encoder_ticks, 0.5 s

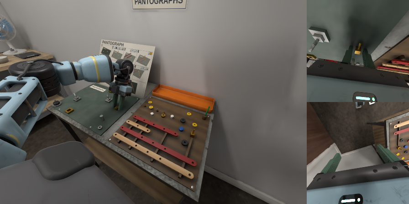R joints 154 48 -87 120 -58 101 -104, 384 -198 228, 0 0 -100, 0 100 0, 110. L joints 129 60 -105 77 -75 108 21, 472 458 16, -47 -4 -88, 6 -100 1, 30. Torso joints 325. Base. Head 34 39. Camera 211 48 410, 64 44 -63, 56 -83 0
3801,2596,1055,3414,1386,3201,860,110,3511,2727,854,2926,1200,3272,2288,30,325,0,0,2048,2439,2492

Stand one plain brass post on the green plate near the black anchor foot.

3801,2596,1055,3414,1386,3201,860,110,3511,2727,855,2926,1199,3272,2289,0,325,0,0,2048,2439,2492
